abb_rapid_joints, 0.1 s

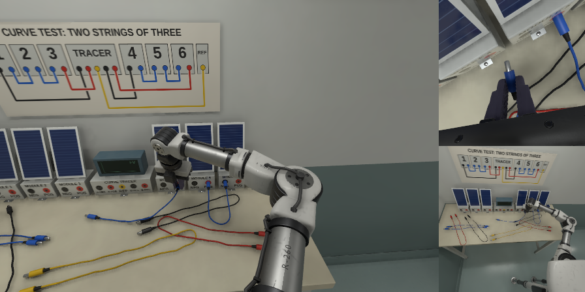R joints 32 98 -86 96 84 -87 77, 805 149 87, 26 -2 -97, -21 -98 -4, 13. Torso joints 649. Base. Head 0 30. Camera 261 0 566, 87 0 -50, 0 -100 0
MoveAbsJ [31.6,97.7,-86.3,96.0,83.9,-87.4,77.2], vmax, fine, tool0;
g_MoveTo 13.4;
Set_torso [648.9];
Set_base [0.0,0.0,0.0];
Set_head [0.0,29.9];

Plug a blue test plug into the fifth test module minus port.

MoveAbsJ [37.7,95.9,-86.3,97.7,83.8,-84.5,59.6], vmax, fine, tool0;
g_MoveTo 0.4;
Set_head [0.1,30.0];
